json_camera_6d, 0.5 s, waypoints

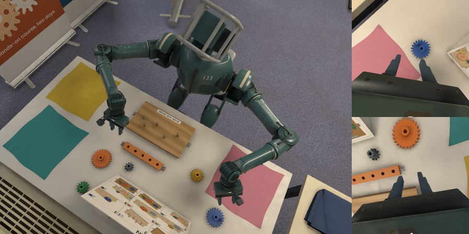R -294 65 1111, -19 62 76, -86 -48 18, 38. L 221 368 980, 8 78 63, -99 11 0, 50. Base. Camera 1955, 6 -43 -90
{"right": {"position": [-0.294, 0.065, 1.111], "rotation": [-0.476, 0.618, -0.626, -0.860, -0.478, 0.181], "gripper": 0.038}, "left": {"position": [0.221, 0.368, 0.980], "rotation": [0.070, 0.621, -0.780, -0.994, 0.110, -0.002], "gripper": 0.050}, "base": [0.000, 0.000, 0.000]}

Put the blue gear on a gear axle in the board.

{"right": {"position": [-0.344, 0.111, 1.089], "rotation": [-0.439, 0.506, -0.742, -0.859, -0.480, 0.181], "gripper": 0.041}, "left": {"position": [0.198, 0.400, 0.974], "rotation": [0.418, 0.474, -0.775, -0.885, 0.405, -0.230], "gripper": 0.050}, "base": [0.000, 0.000, 0.000]}
